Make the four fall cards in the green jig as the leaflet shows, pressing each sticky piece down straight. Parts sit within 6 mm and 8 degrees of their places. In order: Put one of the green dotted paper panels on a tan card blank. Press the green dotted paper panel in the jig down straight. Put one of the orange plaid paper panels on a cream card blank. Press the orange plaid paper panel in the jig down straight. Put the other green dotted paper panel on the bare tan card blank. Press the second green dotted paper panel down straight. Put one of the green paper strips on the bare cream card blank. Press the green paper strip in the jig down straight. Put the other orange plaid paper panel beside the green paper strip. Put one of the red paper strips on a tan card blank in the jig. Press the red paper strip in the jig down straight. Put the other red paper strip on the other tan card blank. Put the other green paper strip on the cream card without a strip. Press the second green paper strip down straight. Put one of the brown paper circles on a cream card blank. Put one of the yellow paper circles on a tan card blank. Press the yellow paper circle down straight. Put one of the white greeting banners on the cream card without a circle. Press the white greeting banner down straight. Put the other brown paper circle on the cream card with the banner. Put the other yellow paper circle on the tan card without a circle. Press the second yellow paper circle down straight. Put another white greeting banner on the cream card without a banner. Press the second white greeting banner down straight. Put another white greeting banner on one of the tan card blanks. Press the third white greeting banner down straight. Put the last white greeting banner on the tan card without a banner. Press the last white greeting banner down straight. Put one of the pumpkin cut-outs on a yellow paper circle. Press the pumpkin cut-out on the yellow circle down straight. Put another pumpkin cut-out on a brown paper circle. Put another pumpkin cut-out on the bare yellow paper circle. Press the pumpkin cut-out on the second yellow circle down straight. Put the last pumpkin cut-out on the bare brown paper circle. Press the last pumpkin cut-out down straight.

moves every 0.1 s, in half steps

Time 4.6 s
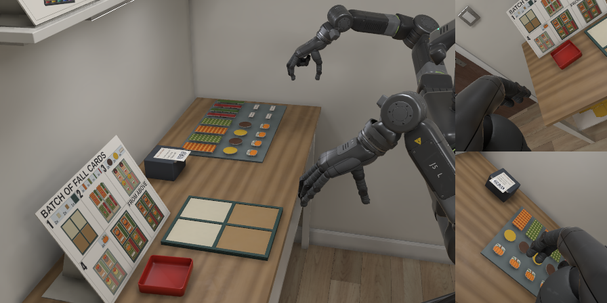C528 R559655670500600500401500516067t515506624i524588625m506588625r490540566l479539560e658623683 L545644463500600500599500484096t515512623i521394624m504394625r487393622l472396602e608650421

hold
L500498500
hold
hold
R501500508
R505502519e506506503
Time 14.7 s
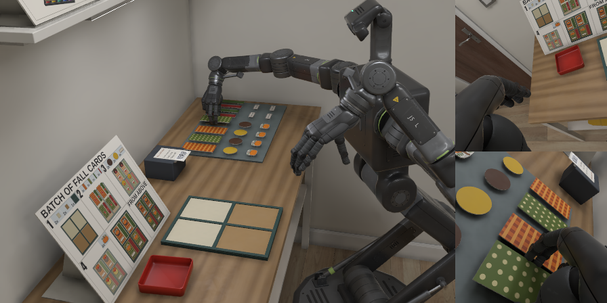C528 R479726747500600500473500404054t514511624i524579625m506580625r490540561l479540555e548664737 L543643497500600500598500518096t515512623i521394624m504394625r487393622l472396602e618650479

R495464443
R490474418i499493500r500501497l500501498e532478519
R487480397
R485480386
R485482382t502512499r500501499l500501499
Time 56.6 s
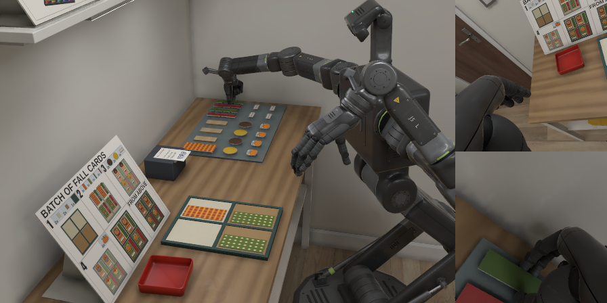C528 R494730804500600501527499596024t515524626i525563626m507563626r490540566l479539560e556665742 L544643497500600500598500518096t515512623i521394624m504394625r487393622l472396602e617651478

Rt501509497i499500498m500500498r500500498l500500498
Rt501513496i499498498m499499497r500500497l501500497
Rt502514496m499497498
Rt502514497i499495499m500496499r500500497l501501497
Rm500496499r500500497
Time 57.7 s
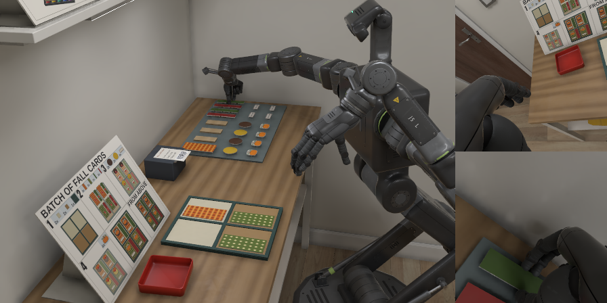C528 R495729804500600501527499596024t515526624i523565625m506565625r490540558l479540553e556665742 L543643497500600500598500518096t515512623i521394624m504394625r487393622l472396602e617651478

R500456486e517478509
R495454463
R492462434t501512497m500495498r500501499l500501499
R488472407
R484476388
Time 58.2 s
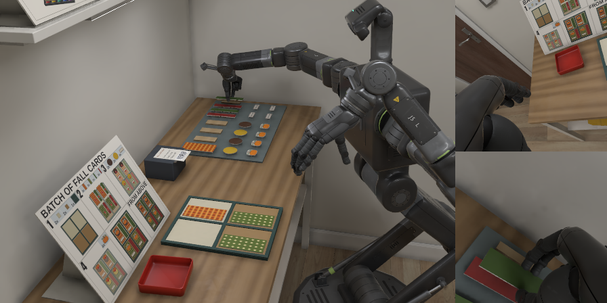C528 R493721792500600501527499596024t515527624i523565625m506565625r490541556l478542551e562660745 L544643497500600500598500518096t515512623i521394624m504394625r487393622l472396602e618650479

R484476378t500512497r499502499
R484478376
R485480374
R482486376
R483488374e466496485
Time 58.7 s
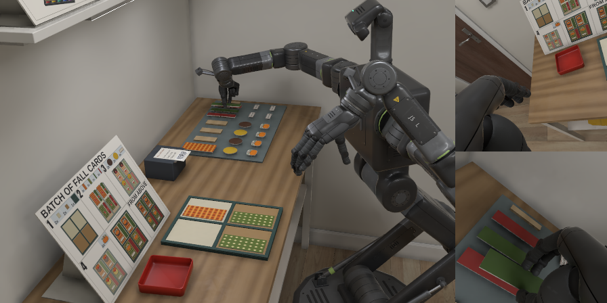C528 R489716762500600502527498596023t514527624i523565625m506565625r490543556l478542551e561660745 L543643497500600500598500518096t515512623i521394624m504394625r487393622l472396602e618650479

R483492374e459494480
R483494374
R483496372
R485498374
R484500376
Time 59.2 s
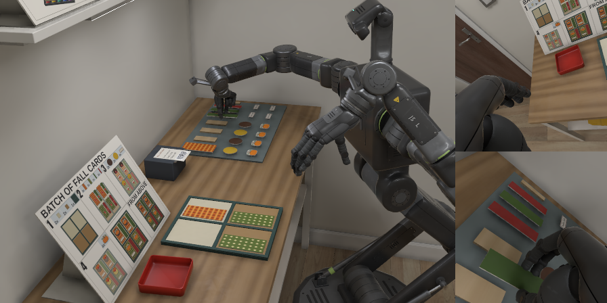C528 R485715729500600502527499596023t514527624i523565625m506565625r490543556l478542551e550660738 L543643497500600500598500518096t515512623i521394624m504394625r487393622l472396602e618650479

R484500376498498500500e436496454
R485500374e433480447
R484500376e434472441
R484500376e432476431
R484502378e433482423
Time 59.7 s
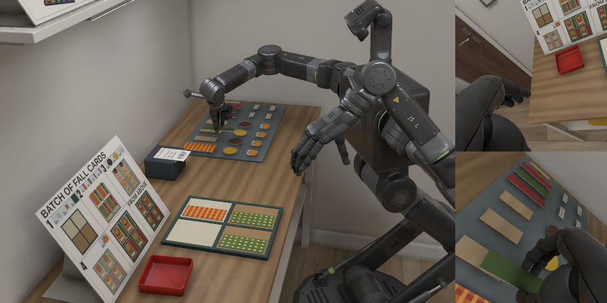C528 R481715698500600501527499596023t514527624i523565625m506565625r490543556l478542551e534657725 L543644497500600500598500518096t515512623i521394624m504394625r487393622l472396602e617650479

R486504379e438480418
R484504376e439472408
R486504379e445458399
R484506378e450456389
R486504379e457456380
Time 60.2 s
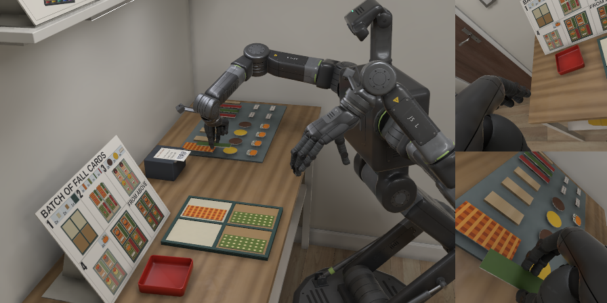C528 R478717670500600501527499596023t514527624i523565625m506565625r490543556l478542551e519649701 L543643497500600500598500518096t515512623i521394624m504394625r487393622l472396602e617650479

R487508385e465474381
R489504401e477486399
R493504428e487490423
R496502457e494490448
R499500482e498494475
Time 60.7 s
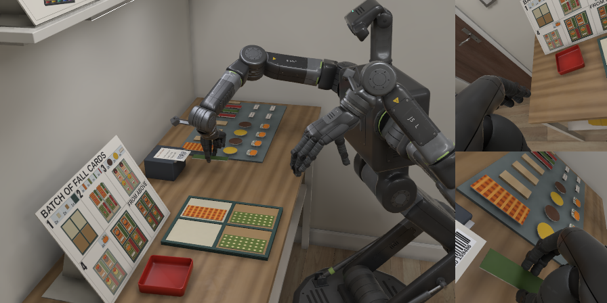C528 R475719647500600501527499596023t514527624i523565625m506565625r490543556l478542551e514644679 L543644497500600500598500518096t515512623i521394624m504394625r487393622l472396602e617650479

hold
hold
hold
Rt502511497i500494498
hold
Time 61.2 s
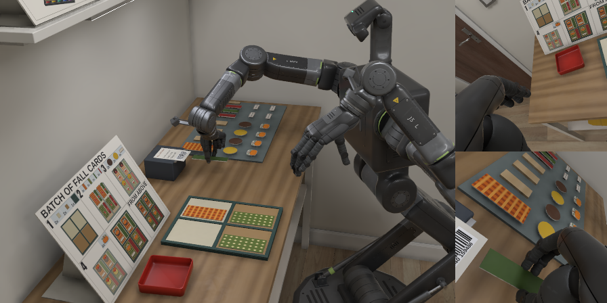C528 R475719647500600501527499596023t514526624i524565625m506565625r490543556l478542551e514644678 L543644497500600500598500518096t515512623i521394624m504394625r487393622l472396602e617650479

R501498504
R503498507
hold
hold
hold
hold
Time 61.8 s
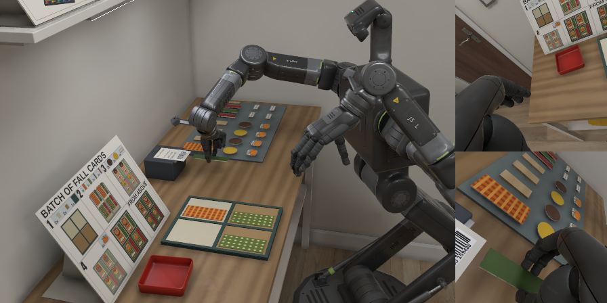C528 R475719648500600501527499596024t515526624i524565625m506565625r490543556l478542551e514644679 L543644497500600500598500518096t515512623i521394624m504394625r487393622l472396602e617650479

B501505500
B503513500
B506523499
B509532499
B511541499
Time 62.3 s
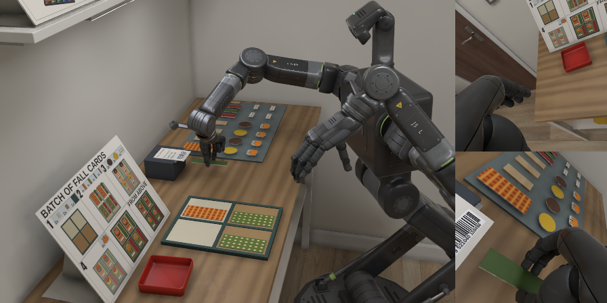C528 R475719640500600500527500596024t515526624i524565625m506565625r490543556l478542551e514644670 L542643489500600500598500517096t515512623i521394624m504394625r487393622l472396602e616650470

B513548499
B514554499
B515558499
B516561499
B517563498
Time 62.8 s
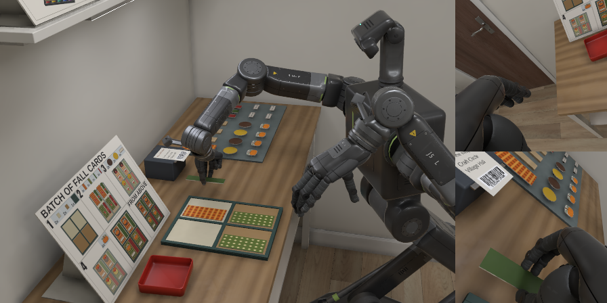C528 R472719607500600501527499596024t515526624i524565625m506565625r490543556l478542551e511644642 L539644456500600500599500517096t515512623i521394624m504394625r487393622l472396602e613650441

B517563498
B516561498
B515558499
B514554499
B513549499
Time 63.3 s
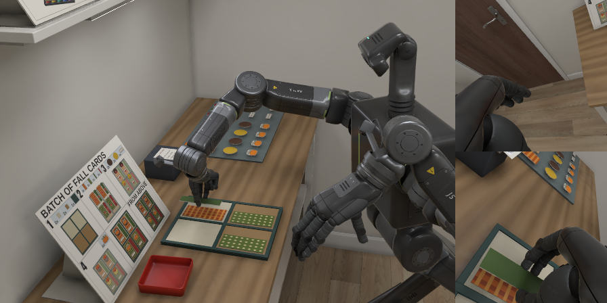C528 R469719577500600501528499596024t515526624i524565625m506565625r490543556l478542551e509644610 L536644425500600500599500516096t515512623i521394624m504394625r487393622l472396602e610650409

B511541499
B509533499
B506524499
R501498504 B503514500
hold
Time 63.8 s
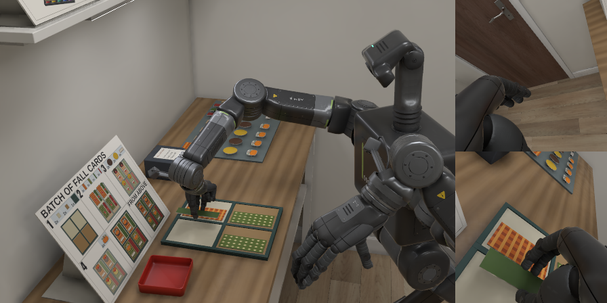C528 R468719563500600501528499596024t515526624i524565625m506565625r490543556l478542551e508644595 L534644411500600500599500516096t515512623i521394624m504394625r487393622l472396602e607650393

hold
hold
hold
hold
hold
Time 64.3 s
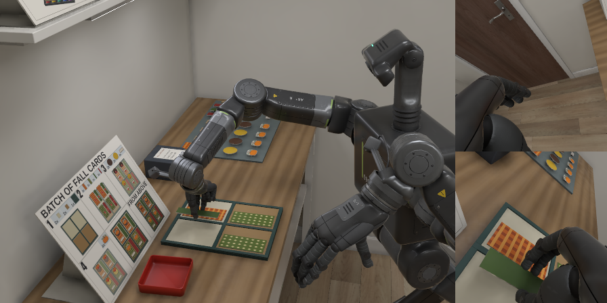C528 R468719563500600501528499596024t515526624i524565625m506565625r490543556l478542551e507644594 L534644412500600500599500516096t515512623i521394624m504394625r487393622l472396602e608650392

hold
hold
R499520508
R496540512500502500500 L502498502
R496552512
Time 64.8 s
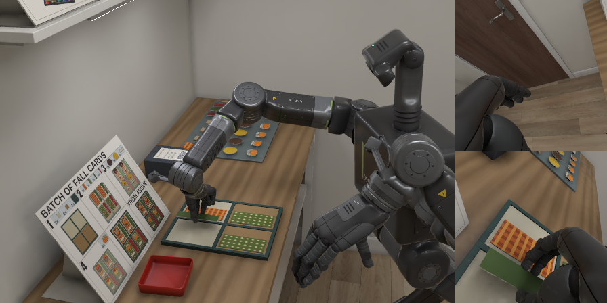C528 R467724564500600501529499596024t515526624i524565625m506565625r490543556l478542551e507646594 L534644412500600500599500516096t515512623i521394624m504394625r487393622l472396602e608650392

R499542508t501508499i499496499m500496499
R501524504t500503500i500498500m500499500
R502508502t500499500i500501500m500501500
Ri500501500
Rt500498500i500502500m500502500
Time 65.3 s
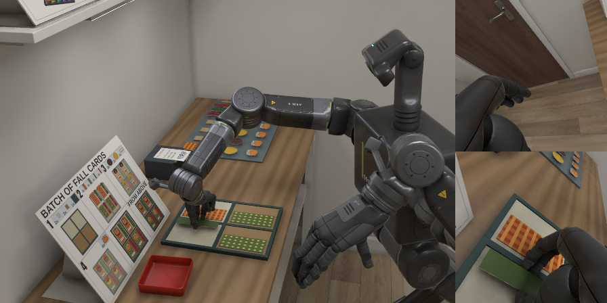C528 R467728565500600501529499596027t515524624i524566625m507567625r490543556l478542551e507650593 L534644412500600500599500516096t515512623i521394624m504394625r487393622l472396602e608650392

Rt500498500i500503500m500503500
Rt500497500i500504500m500504500
Ri500504500r500498502l500499502
Rm500502500r500499504l501498503
Ri500502500r500498507l501498505
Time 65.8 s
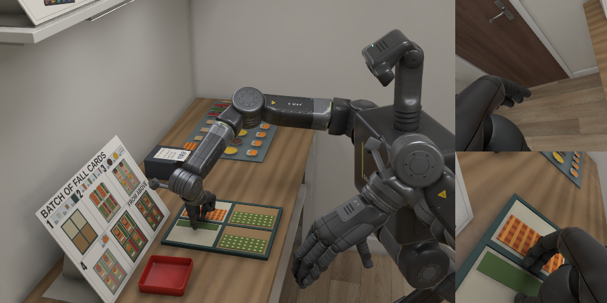C528 R467728565500600501529499596034t514522624i524571625m507571625r490542558l478540553e507650593 L534644412500600500599500516096t515512623i521394624m504394625r487393622l472396602e608650392

Rm500501500l500499503
Rr500499503l500500502
Rr500500502l500500502
Rr500500502
hold
Rr500500502l501500502
R500494498498500500500
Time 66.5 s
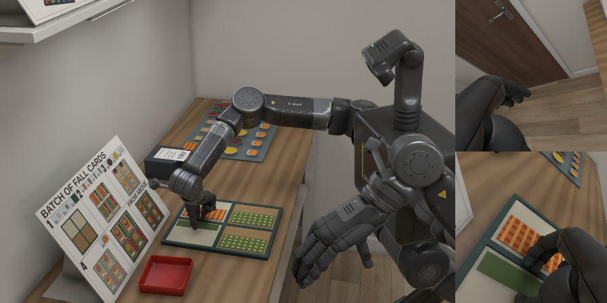C528 R467728565500600501529499596035t514521624i524572625m507572625r490541565l478539558e507650593 L534644412500600500599500516096t515512623i521394624m504394625r487393622l472396602e608650392

R499486492496500501500
R495484481491500503500l500500501
R492490471489500504500
R492502471489500504500
R496514483
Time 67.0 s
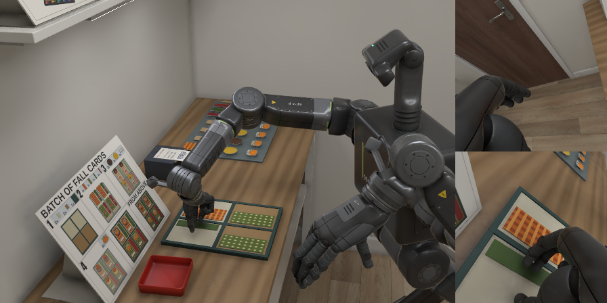C528 R465727559498600494529506596035t514521624i524572625m507572625r490541566l478539559e507650592 L534644412500600500599500516096t515512623i521394624m504394625r487393622l472396602e608650392

R498516498
R502510502498500500500
hold
Ri500501500
hold
R502500502t501497500i499504501m499504501
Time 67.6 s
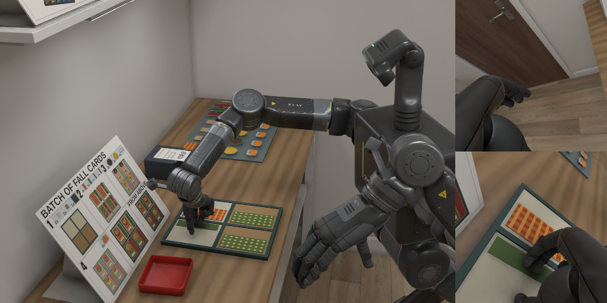C528 R465728559498600494529507596035t515521624i524571625m507571625r490541566l478539559e506651592 L534644412500600500599500516096t515512623i521394624m504394625r487393622l472396602e608650392

R501478506t501492500i499511501m499511501e502480502
R502452514t500487500i499519500m499518500
R500432542500500500500t500487500m500514500
R501428571i500507500m501507500
R500430597502500500500t500496500i501500500m501501500
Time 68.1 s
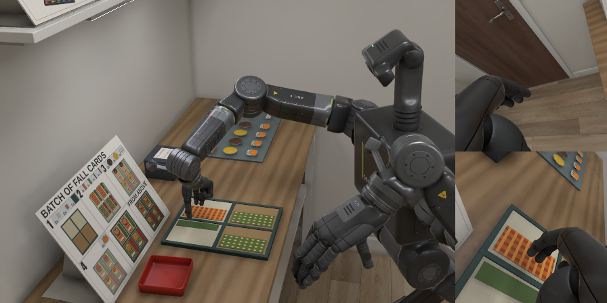C528 R465718565498600493529507596067t515507625i523589625m506589626r490541566l478539559e508643599 L534644412500600500599500516096t515512623i521394624m504394625r487393622l472396602e608650392

R500432605m500499500
R499438611502500498500e531464575
R499444611502500498500e536466570
R499452615
R498464617502500498500
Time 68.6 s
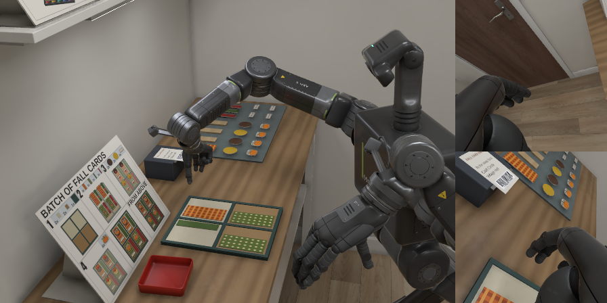C528 R465702595498600495528505596067t515506625i524587625m506588626r490541566l478539559e517635618 L534644412500600500599500516096t515512623i521394624m504394625r487393622l472396602e608651392

R498470621502500498500
R500480623e537498560
R500490623504498501500e538500556
R498494623e537506552
R500502623e535508548
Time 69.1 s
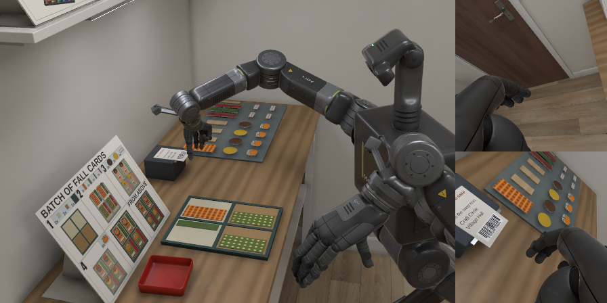C528 R464699625499600496527504596067t515506625i524587625m506588626r490541566l478539559e526635633 L534644412500600500599500516096t515512623i521394624m504394625r487393622l472396602e608650392

R500504623502500500500
R498508621504500501500
R498516621
R498522621504500501500e518532529
R500526619e516540529
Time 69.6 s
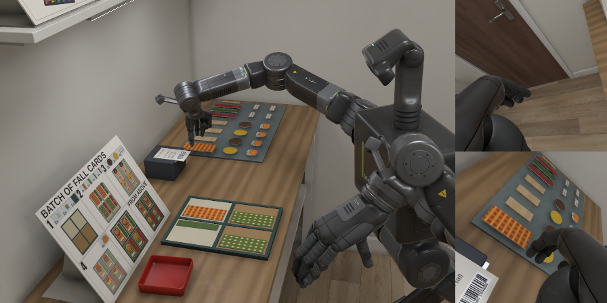C528 R463703656500600498527502596067t515506625i524587625m506588626r490541566l478539559e533640643 L534644412500600500599500516096t515512623i521394624m504394625r487393622l472396602e608650392

R499532615e511544520 Le498500500
R498536617502500500500
R497542613504498501500
R498544607504498501500
R498542591
